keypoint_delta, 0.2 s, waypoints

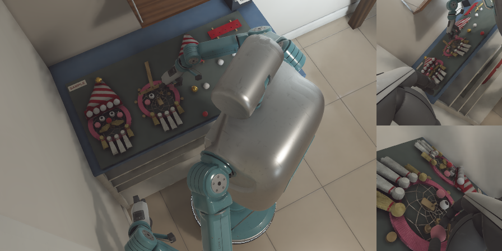R -108 1513 830, 0 100 0, -95 0 -30, 11, tips 18 29 106, 18 64 107, 6 45 65. L -168 1272 214, 0 100 0, 29 0 -96, 96, tips 15 12 123, 21 -106 124, 4 -106 125. Base. Camera 1553, -2 92 39, 100 2 0

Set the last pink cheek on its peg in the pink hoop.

R488511487494500499503500500t500502499i501496499m500500500 L500500500
